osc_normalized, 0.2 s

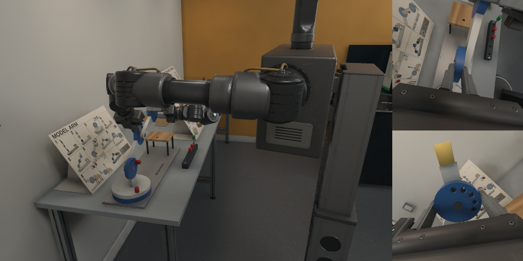R 699 -155 270, 97 22 -3, 16 -78 -60, 88. L 682 4 242, 12 -56 -82, -98 -21 0, 16. Base. Camera -6 895 679, 38 -84 -38, -91 -41 -2

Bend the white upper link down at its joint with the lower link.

[0.008, -0.040, -0.131, 0.219, 0.046, 0.006, -0.28, 0.000, 0.000, 0.000, 0.000, 0.000, 0.000, 1.00, 0.000, 0.000, 0.000]
